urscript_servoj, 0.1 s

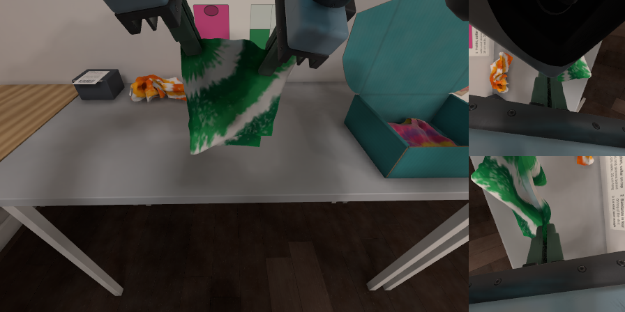R joints 150 28 -78 103 -94 84 -17, 557 -48 260, 55 26 -79, 82 0 57, 3. L joints 154 26 -75 101 89 -92 -16, 534 54 295, 56 -18 -81, -82 0 -57, 2. Torso joints 257. Base. Head 0 42. Camera 242 0 363, 74 0 -67, 0 -100 0
servoj([2.6177, 0.4953, -1.3635, 1.7907, -1.6363, 1.4686, -0.3043]) # right
rq_move(248) # right
servoj([2.6891, 0.4531, -1.3161, 1.7607, 1.5532, -1.6117, -0.2823]) # left
rq_move(250) # left
set_torso([0.257])
set_base([0.000, 0.000, 0.0000])
set_head([-0.0023, 0.7324])

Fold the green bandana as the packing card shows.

servoj([2.6174, 0.4965, -1.3632, 1.7914, -1.6362, 1.4683, -0.3051]) # right
rq_move(245) # right
servoj([2.6895, 0.4519, -1.3164, 1.7599, 1.5530, -1.6120, -0.2820]) # left
rq_move(242) # left
set_base([0.000, -0.023, 0.0000])
